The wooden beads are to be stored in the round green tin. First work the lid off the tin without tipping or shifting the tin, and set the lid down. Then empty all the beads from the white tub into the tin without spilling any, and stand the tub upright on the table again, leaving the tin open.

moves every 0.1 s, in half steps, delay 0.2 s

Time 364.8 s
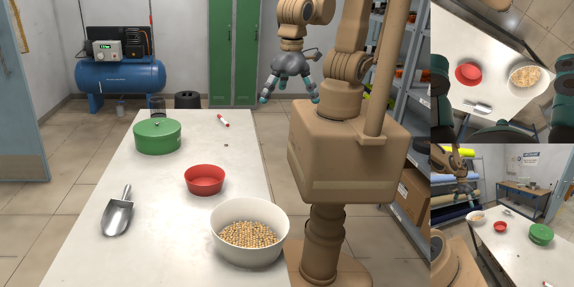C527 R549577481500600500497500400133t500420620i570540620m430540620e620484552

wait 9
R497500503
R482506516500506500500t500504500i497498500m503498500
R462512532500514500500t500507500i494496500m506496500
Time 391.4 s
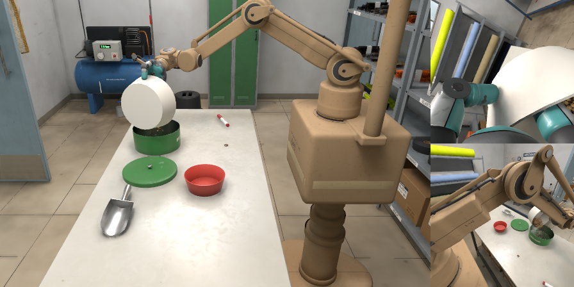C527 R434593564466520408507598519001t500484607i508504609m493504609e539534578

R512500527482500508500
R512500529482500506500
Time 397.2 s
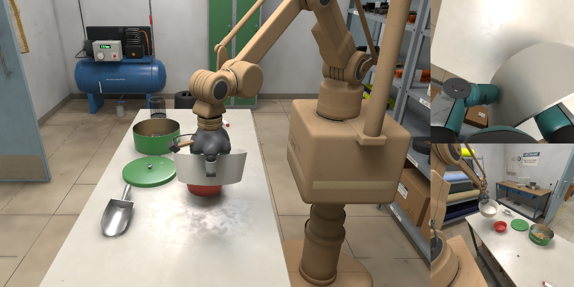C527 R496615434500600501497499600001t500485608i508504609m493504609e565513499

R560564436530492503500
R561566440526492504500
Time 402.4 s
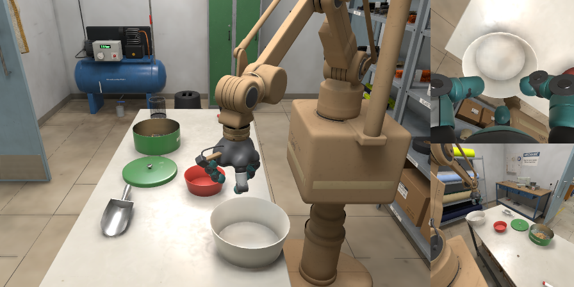C527 R509612421500600500484500599049t500465610i530517610m470517610e571513494

hold
hold
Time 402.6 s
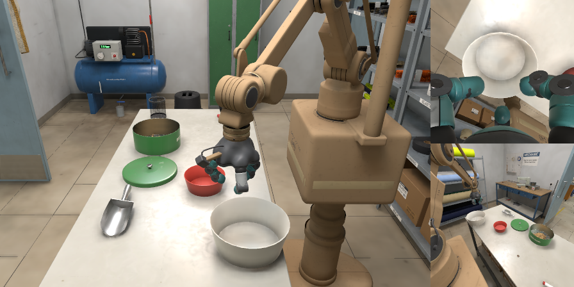C527 R509612421500600500484500599049t500465610i530517610m470517610e571513494

hold
hold
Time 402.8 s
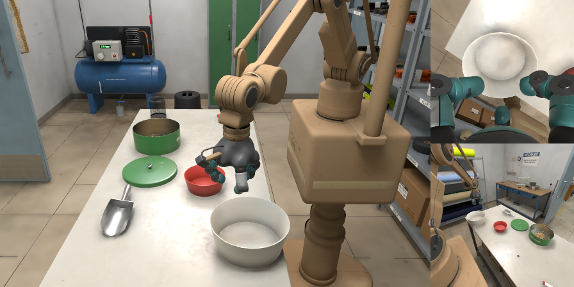C527 R509612421500600500484500599049t500465610i530517610m470517610e571513494

done
